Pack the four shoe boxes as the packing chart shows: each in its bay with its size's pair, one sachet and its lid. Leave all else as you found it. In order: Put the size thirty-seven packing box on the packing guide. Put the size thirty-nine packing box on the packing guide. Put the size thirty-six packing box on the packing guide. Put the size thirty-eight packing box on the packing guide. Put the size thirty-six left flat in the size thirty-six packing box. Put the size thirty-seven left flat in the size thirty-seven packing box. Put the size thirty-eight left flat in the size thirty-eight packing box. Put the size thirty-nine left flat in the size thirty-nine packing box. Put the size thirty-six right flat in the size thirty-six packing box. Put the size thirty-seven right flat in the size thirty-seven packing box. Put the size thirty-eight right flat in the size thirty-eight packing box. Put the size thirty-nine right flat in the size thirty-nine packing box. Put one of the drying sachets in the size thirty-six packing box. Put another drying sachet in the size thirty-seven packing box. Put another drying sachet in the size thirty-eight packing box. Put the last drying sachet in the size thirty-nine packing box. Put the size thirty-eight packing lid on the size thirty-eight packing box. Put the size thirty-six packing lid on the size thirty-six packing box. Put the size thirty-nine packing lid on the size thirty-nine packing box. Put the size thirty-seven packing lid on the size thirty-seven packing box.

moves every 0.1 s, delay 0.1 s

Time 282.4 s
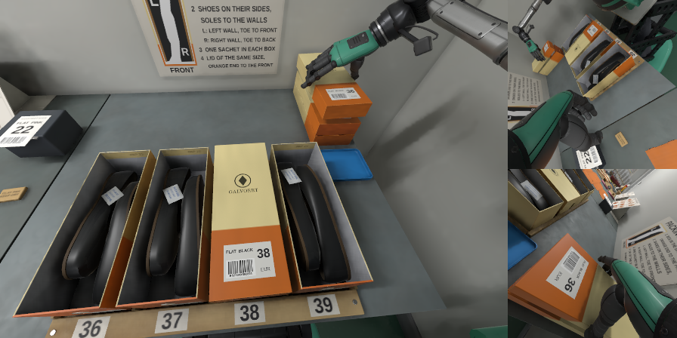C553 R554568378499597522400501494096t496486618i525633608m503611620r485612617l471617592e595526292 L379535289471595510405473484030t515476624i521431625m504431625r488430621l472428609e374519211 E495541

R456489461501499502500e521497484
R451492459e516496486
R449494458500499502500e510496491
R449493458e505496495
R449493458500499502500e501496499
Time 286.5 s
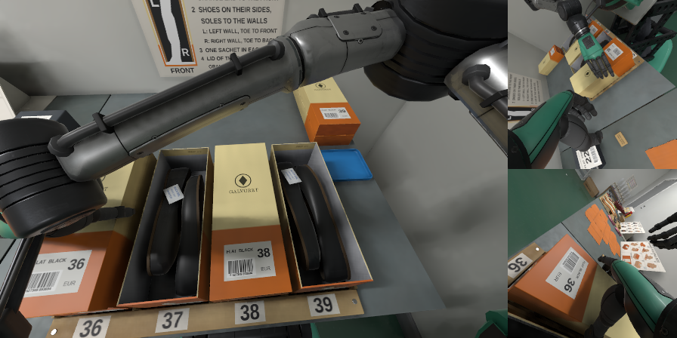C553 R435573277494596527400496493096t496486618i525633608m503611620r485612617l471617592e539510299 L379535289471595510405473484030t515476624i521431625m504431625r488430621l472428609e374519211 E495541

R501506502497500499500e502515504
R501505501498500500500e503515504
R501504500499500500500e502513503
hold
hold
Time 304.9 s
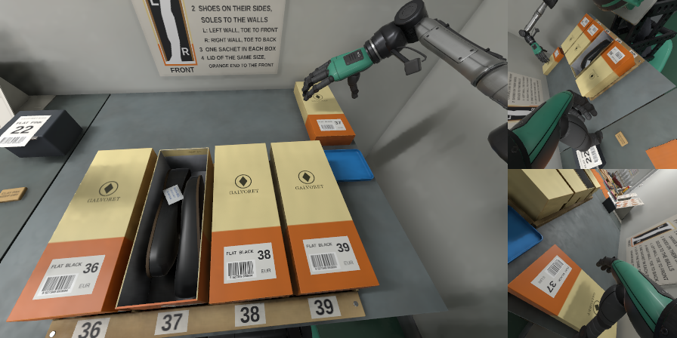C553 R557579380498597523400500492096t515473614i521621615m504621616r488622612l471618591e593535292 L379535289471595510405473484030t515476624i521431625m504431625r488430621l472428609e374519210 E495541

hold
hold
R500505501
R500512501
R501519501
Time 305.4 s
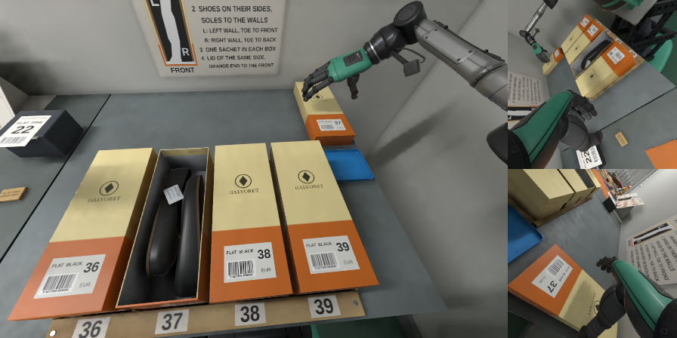C553 R557580380498597523400500492096t515473614i521621615m504621616r488622612l471618591e593535293 L379535289471595510405473484030t515476624i521431625m504431625r488430621l472428609e374519211 E495541

R501524501499500499500
R501525501
R500523501
R500516500
R500509499
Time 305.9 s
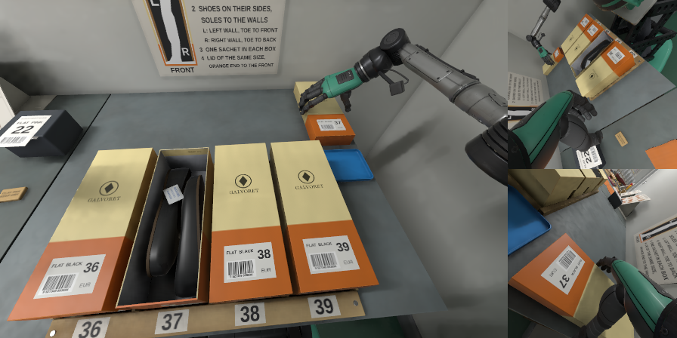C553 R557593380499598522400501492096t515473614i521621615m504621616r488622612l471618591e590540294 L379534289471595510405473484030t515476624i521431625m504431625r488430621l472428609e374519211 E495541

R500503500
R500501500
hold
hold
Rt492500501i502497503m500496504r499496504
Rt490508505i503505498m500492504r499490504
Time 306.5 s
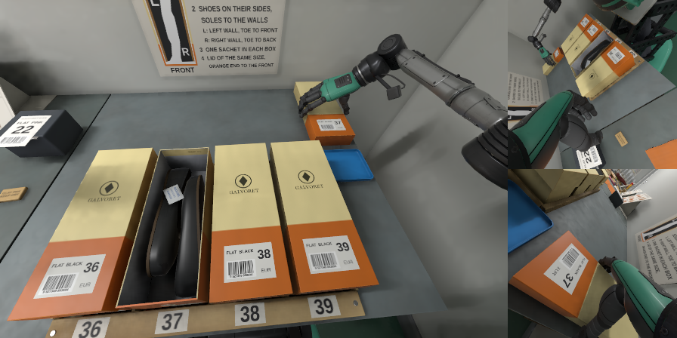C553 R557594380499598522400501492096t515473614i521621615m504621616r488622612l471618591e590541293 L379534289471595510405473484030t515476624i521431625m504431625r488430621l472428609e374519211 E495541

Rt490515507i503506497m500489503r498490504
Rt488516504i503509494m500489503r499489504
Rt492522505i501507495m500489502r499489503
Rt494525505i500504497m500489502r499489503
Rt496524505m500489502r499489503
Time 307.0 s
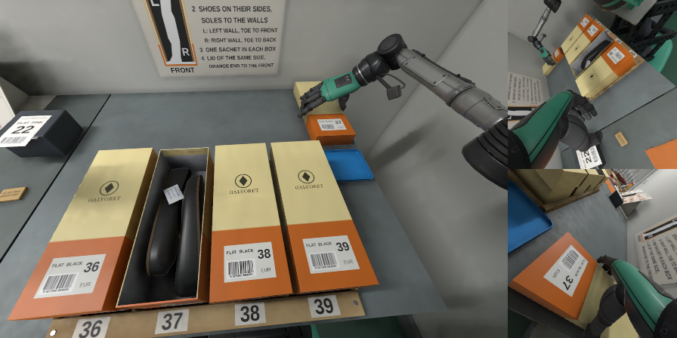C553 R557594380499598522400501492096t500484618i525630610m503612620r486612617l471618591e590541294 L379534289471595510405473484030t515476624i521431625m504431625r488430621l472428609e374519211 E495541

Rr499489503
Rt498521504
Rt499520504
hold
hold
R500496499
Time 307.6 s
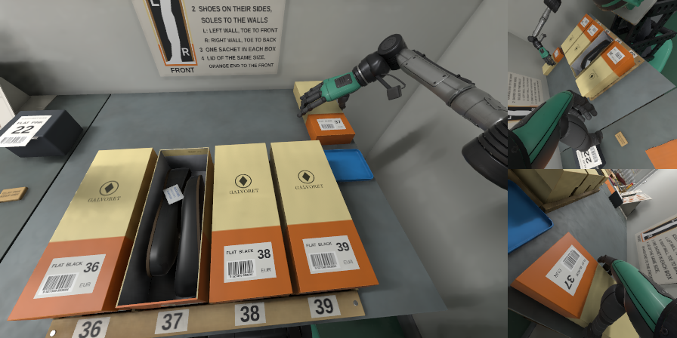C553 R557594380499598522400500492096t499488619i524631609m503613620r485613617l471618591e590541293 L379534289471595510405473484030t515476624i521431625m504431625r488430621l472428609e374519211 E495541

R500490498
R498476495
R494463490e516485493
R488452484e519481490
R482449478e519482489
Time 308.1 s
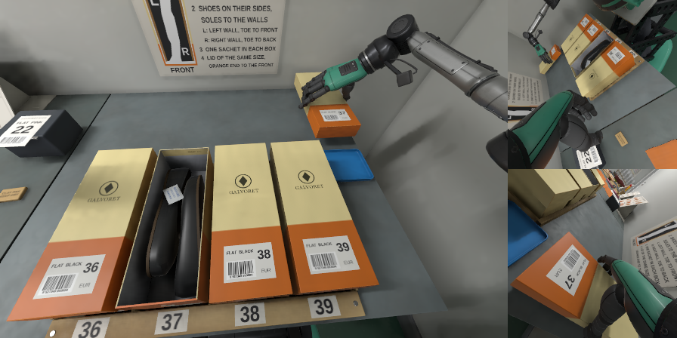C553 R555582377499598522400501492096t498488619i524631609m503613620r485612617l471618591e594538291 L379534289471595510405473484030t515476624i521431625m504431625r488430621l472428609e374519211 E495541

R472455471500499501500
R463467464500499502500
R457478458
R453485455500500502500
R450488454501499503500e510496491
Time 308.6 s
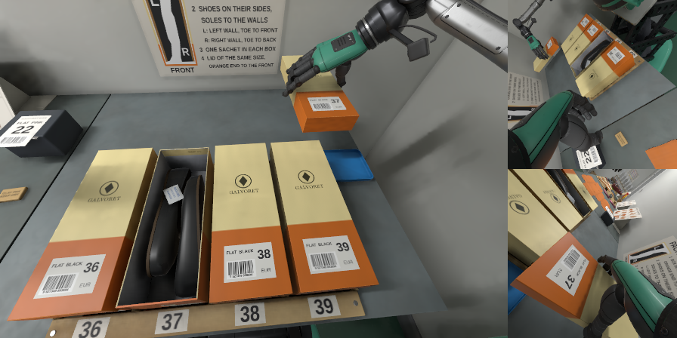C553 R537564359498597523400500491096t498488619i524631609m503613620r485612617l471618591e605532284 L379535289471595510405473484030t515476624i521431625m504431625r488430621l472428609e374519211 E495541

R450489453501499503500e506494494
R450491452500499503500e502496498
R450493452500499503500e498497502
R450497452e495498506
R451497452501500503500e489496510
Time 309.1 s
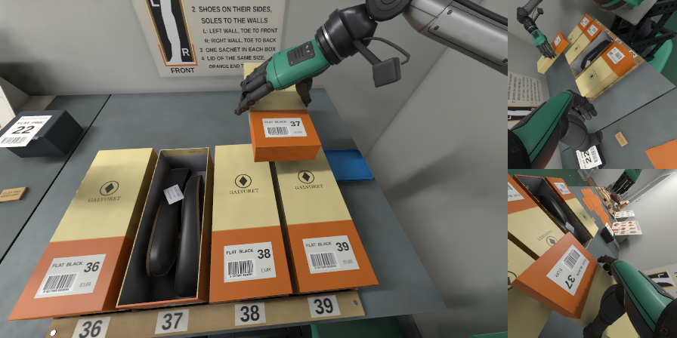C553 R510559333493597524401496490096t498488619i524631609m503613620r485612617l471618591e607530283 L379535289471595510405473484030t515476624i521431625m504431625r488430621l472428609e374519211 E495541

R451499451e486496513
R451499451500499502500e480494517
R451499451500499502500
R452500451501499503500
R455501454
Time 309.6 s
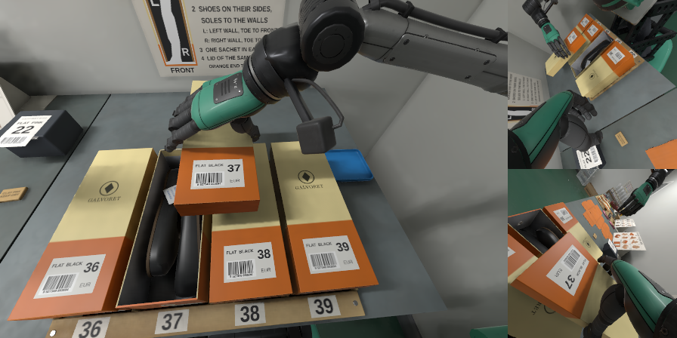C553 R484559306490596525401493489096t498488619i524631609m503613620r485612617l471618591e597526291 L379534289471595510405473484030t515476624i521431625m504431625r488430621l472428609e374519211 E495541

R461502460500500502500
R473504472500500502500
R485504484e485497506
R495502493
R499500499
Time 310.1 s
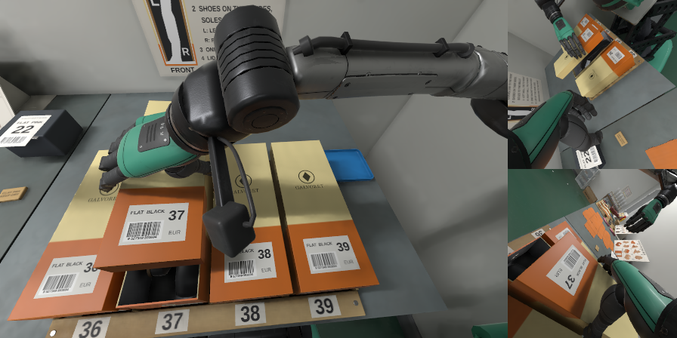C553 R469560290488596526401490489096t498488619i524631609m503613620r485612617l471618591e581524299 L379534289471595510405473484030t515476624i521431625m504431625r488430621l472428609e374519211 E495541

hold
hold
B499500500
B491500500
B480500500
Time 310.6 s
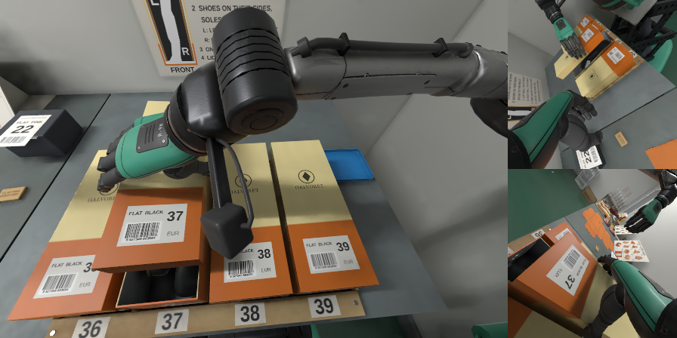C553 R468560290487596526401490489096t498488619i524631609m503613620r485612617l471618591e581524299 L379534289471595510405473484030t515476624i521431625m504431625r488430621l472428609e374519211 E495541

B473500500
B478500500
hold
R500502505
hold
